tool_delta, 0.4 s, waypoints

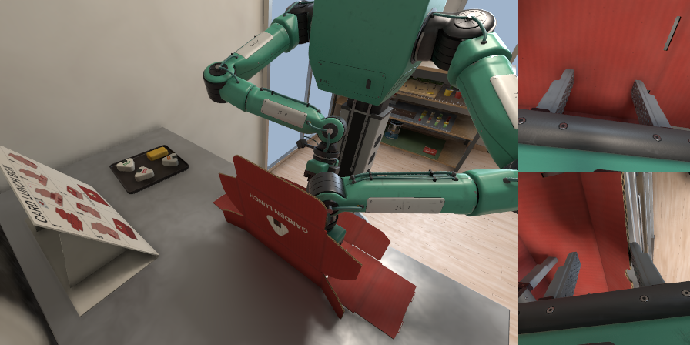R 165 511 529, -16 94 -30, 64 32 69, 60. L 140 555 371, 0 100 0, 73 0 -68, 70. Base. Camera 570, 0 62 79, 100 0 0

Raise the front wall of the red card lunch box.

R500451495525492498477 L503501512499501501501 B500500500
